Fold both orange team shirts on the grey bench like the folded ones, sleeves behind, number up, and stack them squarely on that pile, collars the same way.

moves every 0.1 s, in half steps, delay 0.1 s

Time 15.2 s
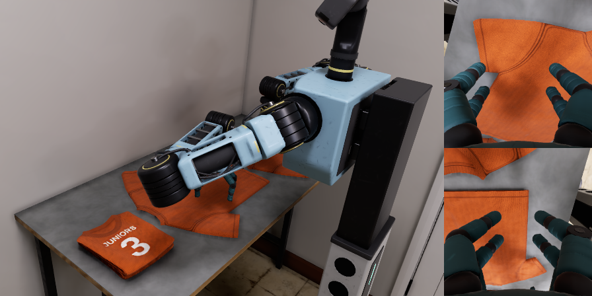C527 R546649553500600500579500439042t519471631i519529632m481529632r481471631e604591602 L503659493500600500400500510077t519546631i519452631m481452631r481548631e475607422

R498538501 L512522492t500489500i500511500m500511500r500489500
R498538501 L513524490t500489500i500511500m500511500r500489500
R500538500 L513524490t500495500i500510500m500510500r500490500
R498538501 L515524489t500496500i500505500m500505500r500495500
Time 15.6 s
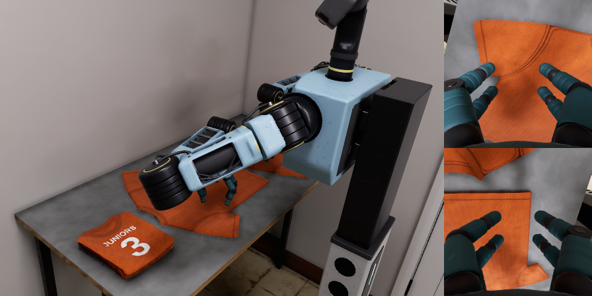C527 R545656553500600500579499439042t519471631i519529632m481529632r481471631e603594601 L505663492500600500400500510052t519533631i519464631m481464631r481536631e476608421

R500540500 L515524489t500497499i500503499m500503499r500497499
R500540500501500502500 L515524489t500492498i500509498m500509498r500491498
R500538500 L517524488t500499500i500502500m500502500r500498500
R502538499 L518524487
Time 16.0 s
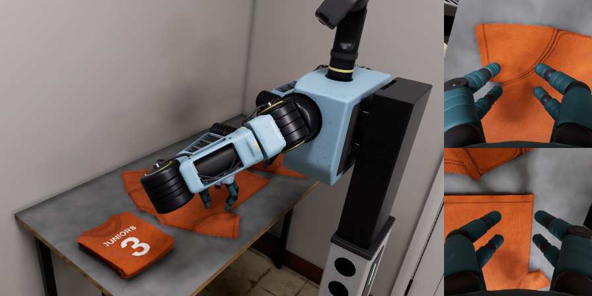C527 R544661553500600500579499439042t519471631i519529632m481529632r481471631e603596601 L507666490500600500400500510043t519529631i519470631m481470631r481530631e477610420

R502538499 L520526487
R502538499 L522526486t500502500i500498500m500498500r500502500
R502538499 L523526483
R502538499 L525526482
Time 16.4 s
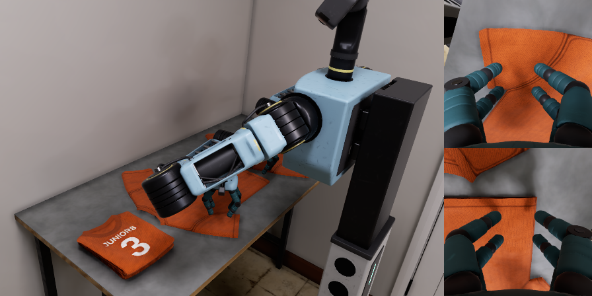C527 R544668553500600500579500439042t519471631i519529632m481529632r481471631e603599600 L510671488500600500400500510040t519528631i519472631m481472631r481528631e478611419

R502534499 L524524480
R502532499 L525522482
R502524499 L519516485
R502518499 L517512488
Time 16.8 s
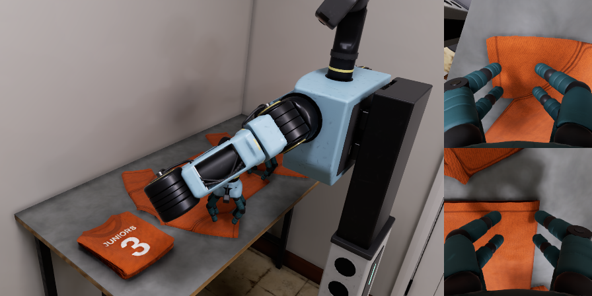C527 R544674553500600500579500439042t519471631i519529632m481529632r481471631e603601599 L513675486500600500400500510042t519529631i519471631m481471631r481529631e480613417

R502512499 L510508493
hold
R501502497
hold
